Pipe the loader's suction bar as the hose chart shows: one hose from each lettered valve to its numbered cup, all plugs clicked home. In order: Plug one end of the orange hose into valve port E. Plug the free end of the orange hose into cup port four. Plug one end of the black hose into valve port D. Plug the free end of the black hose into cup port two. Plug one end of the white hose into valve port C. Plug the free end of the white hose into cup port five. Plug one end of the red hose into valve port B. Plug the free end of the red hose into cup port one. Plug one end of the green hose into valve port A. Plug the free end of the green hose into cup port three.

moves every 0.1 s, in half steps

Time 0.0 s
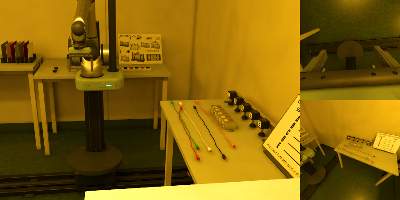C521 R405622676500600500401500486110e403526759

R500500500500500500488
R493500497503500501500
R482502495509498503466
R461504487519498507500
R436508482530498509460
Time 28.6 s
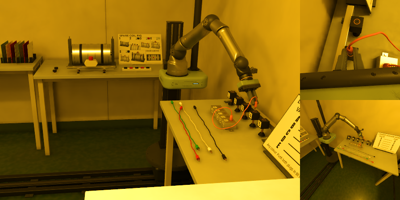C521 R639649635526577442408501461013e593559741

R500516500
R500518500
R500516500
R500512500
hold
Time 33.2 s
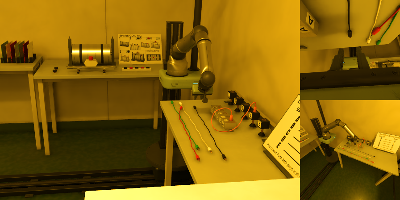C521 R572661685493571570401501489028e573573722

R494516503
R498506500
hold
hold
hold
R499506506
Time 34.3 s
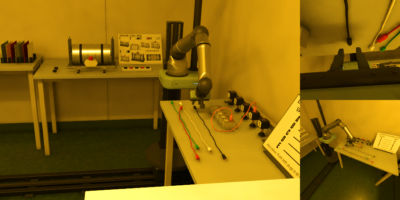C521 R571673693493571570401500490028e574574722

R499542524
R499530512
R499518506
R500510502
hold
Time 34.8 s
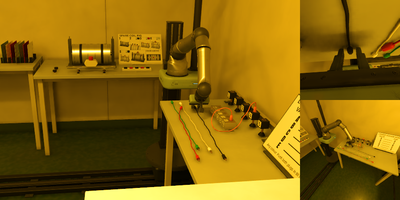C521 R571679696493571570401500490028e575576721

hold
R500500500500500500472
hold
hold
hold
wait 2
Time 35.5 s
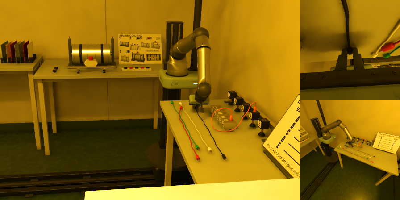C521 R571679696493571570401500490013e575576721

R502488504
R503472508
R512450517496500500500
R521434530490500497500
R533430546471498489500
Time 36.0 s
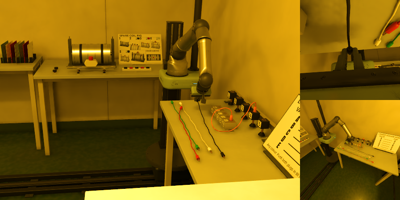C521 R574667701495576565401502490013e575565728

R544434557452498483500
R553440568442496480500
R557450570438494479500
R553458566445496484500
R544464559459498488500
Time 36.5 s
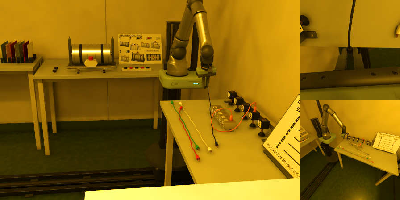C521 R589653719508598518402511482013e568532766

R532476542477498493500
R519484528490498497500
R511492513
hold
hold
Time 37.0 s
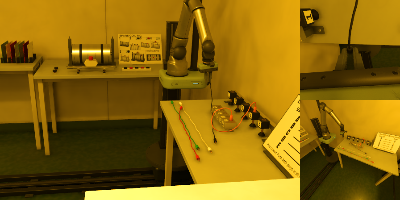C521 R593650724510599510403512480013e565527778

hold
hold
hold
R503500490
R507500475498500500500
R511498449492500497500
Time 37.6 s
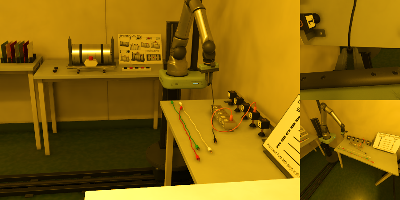C521 R594650720510599509403512480013e566528776

R518496425485498494500
R525494398467496488500
R531494379447496484500
R530492368437498483500
R530492366433498487500
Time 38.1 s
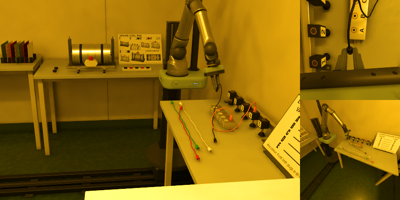C521 R601649689522593469405513472013e567530769

R526492364435498491500
R522492366440498494500
R520498367452498499500
R517508373466498502500
R517532395479498504500e509558418
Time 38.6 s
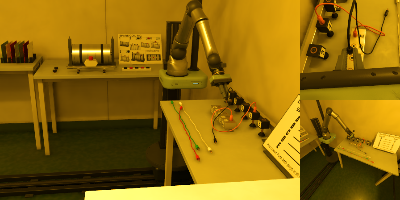C521 R607649654524571434406500466013e566540751

R508552420490500503500
R505552454
R504542484
R500528498
R500518500
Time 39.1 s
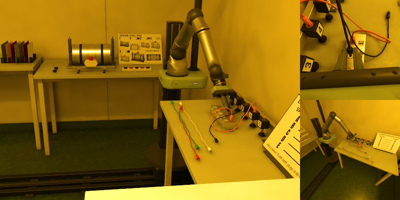C521 R608661645523569432406499466013e567551738

hold
R500502502
hold
hold
hold
R500502500
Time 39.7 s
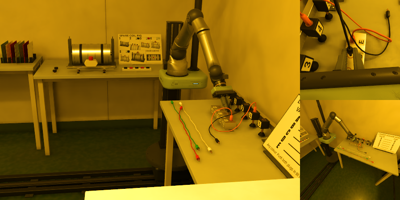C521 R608661645523569432406499466013e567551737

R500506500
R500514500
R500520500
R500526500
R500528500
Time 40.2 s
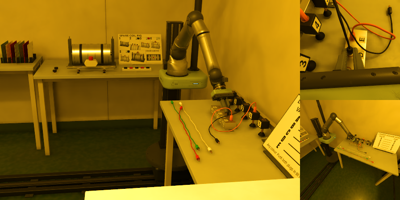C521 R608666645523569432406499466013e567554735

R500528500
R500528500
R500526500
R500522500
R500520500
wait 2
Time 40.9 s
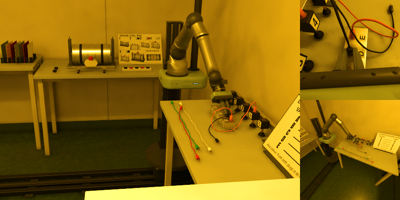C521 R608668645524568430406499466013e566556732

R500508500
R500498500
R500496500
hold
hold
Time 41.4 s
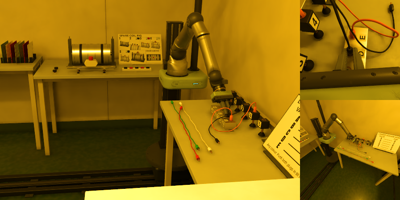C521 R608668645523569432406499466013e567556733

R500496502500500500515
hold
hold
hold
hold
hold
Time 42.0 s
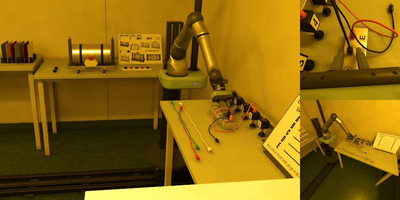C521 R608668645523569432406499466028e566555733

R495492508
R492478521
R486458541
R482440554500502498500
R478416554503514488500
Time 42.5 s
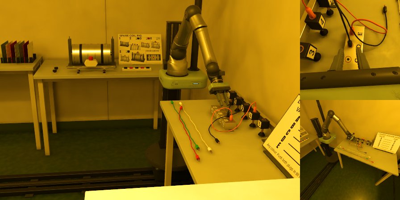C521 R604657655523569432405501468028e564547742

R479404542509528475500
R483414510513548457500
R484434478516564443500
R485458454519568438500
R482474444517568435500
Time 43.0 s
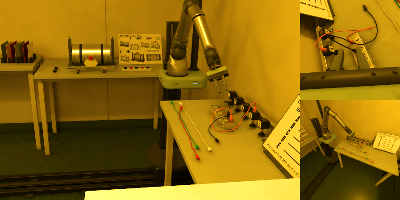C521 R599638652519568429414547522028e561537755

R480488438515570437500
R480496438513568437500
R482500438513568435500
R477502435513568433500e490526461
R484506438509566435500
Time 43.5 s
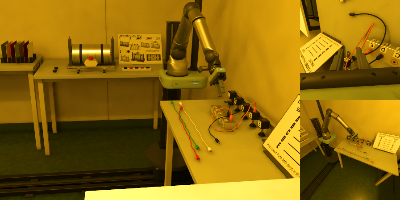C521 R594638635514567427487574566028e562542746

R476508439509568435500
R478512439509568435500
R482516440507566432500
R480524442505566432500
R482528444505566432500
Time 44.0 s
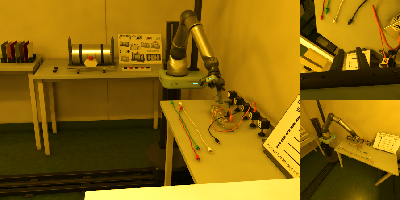C521 R588643618508565425571549550028e556553734

R486536446503566432500
R483544450503564434500
R483556452502554444500
R485562454501540456500
R489552467499524474500
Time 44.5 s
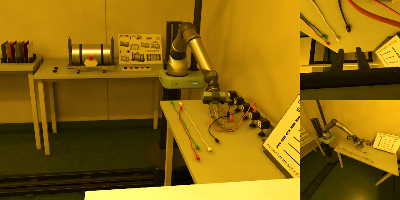C521 R583658605504564423600502506028e554569722

R494532481
R499514494
R500506498
hold
hold
hold
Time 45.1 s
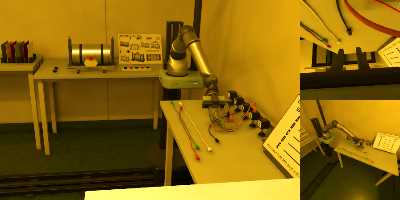C521 R583661604504563423600500505028e554573719

hold
R501506492
R500516484500498500500
R501532472500492500500
R500542460500486500500
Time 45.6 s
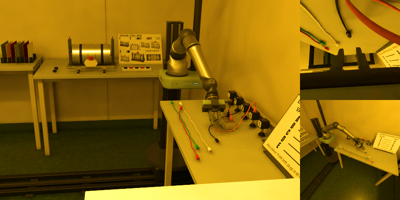C521 R583666599507563423600500509028e554578717

R501554454500484500500
R503556456500486500500
R501546468
R500532480
R501518490
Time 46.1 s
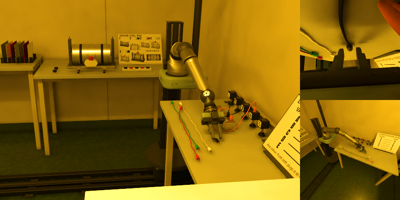C521 R584678590513564424599500517028e551596710

R500512496
R500504498
hold
hold
R500500500500500500472
hold
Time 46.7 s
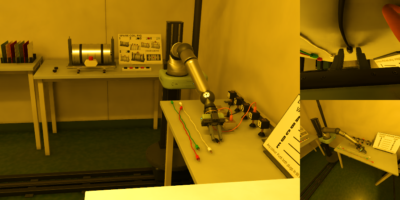C521 R584679590513563424599500517016e552598710

hold
hold
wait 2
R500474502
R500448504
R499436506
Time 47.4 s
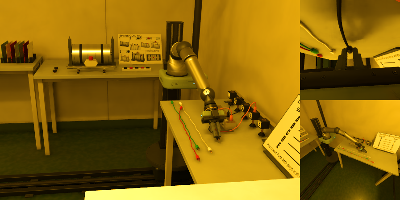C521 R584673590513563424599500517013e550594711

R499444506
R500466504
hold
hold
hold
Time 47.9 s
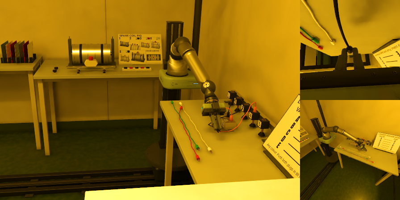C521 R584665591513563424599500517013e548589712

R503488506
R507474513500496502500
R513450526497488510500
R518432538492478521500
R527416549484462541500
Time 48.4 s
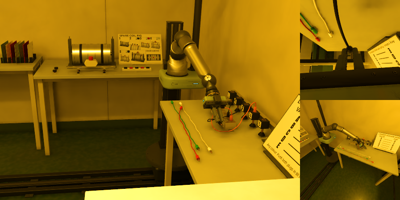C521 R586655596515562423596509526013e548578717

R531414554478446556500
R530426557477442562500
R530440561477442564500
R533452566477440566500
R539460572475438568500
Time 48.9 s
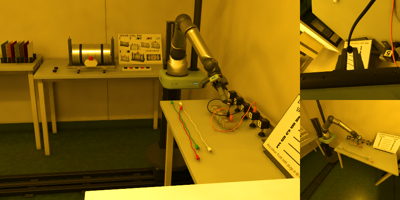C521 R595636613523556420548565559013e549557730

R540472577475438568500
R542482579477438568500
R546492583479438568500
R543500585479438568500
R542502583481438568500
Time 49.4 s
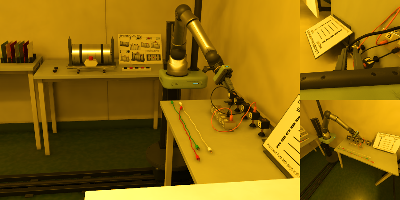C521 R607631636533557425463581545013e550545742

R542502583483436567500
R541502585483436565500
R540504583483434563500
R542504583484432561500
R540506583484432559500
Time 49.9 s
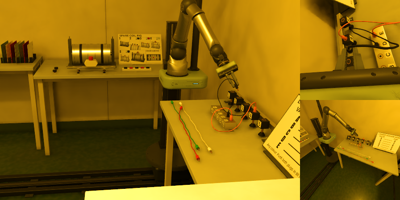C521 R619632659539568437410542489013e559536756

R543512591484430557500
R544522597486432553500
R543542591490450537500
R536558576494472519500
R525560551497486510500
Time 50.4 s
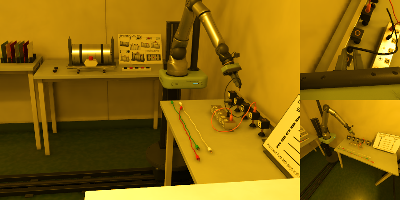C521 R630641683539577450420502440013e568533764

R513548526
R505532511
R502518504
hold
R500502500
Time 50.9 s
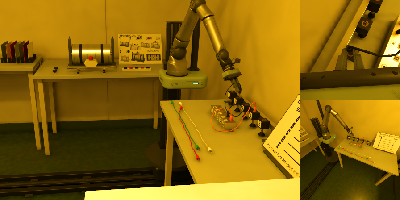C521 R632649687539577450421500439013e573535763

hold
hold
R500502500
R500506500
R500514500
R500522500
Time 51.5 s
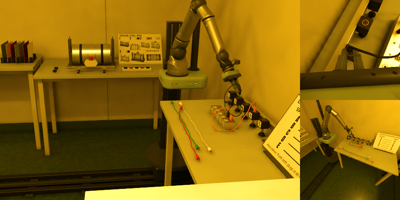C521 R632651687539577450421500439013e574535762

R500526500
R500526500
R500528500
R500528500
R500526500
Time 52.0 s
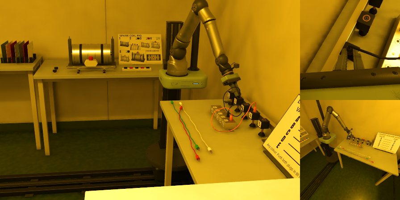C521 R632656687540576449421500439013e576538758

R500522500
hold
hold
R500508500
R500498500
R500496500
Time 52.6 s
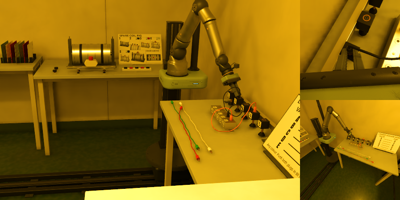C521 R632656687539577450421500439013e576538759

hold
hold
R500496500500500500515
hold
hold
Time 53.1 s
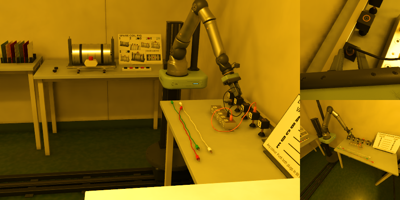C521 R632656687539577450421500439028e576538759

hold
hold
hold
R495492506
R491480513
R481462524
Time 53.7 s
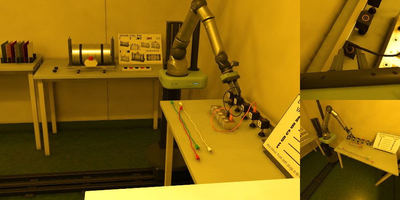C521 R630653689539577450421500439028e575536761

R472448533
R456434540504504500500
R442426536508508501500
R421438524524524503500
R403456508544540503500e453484545
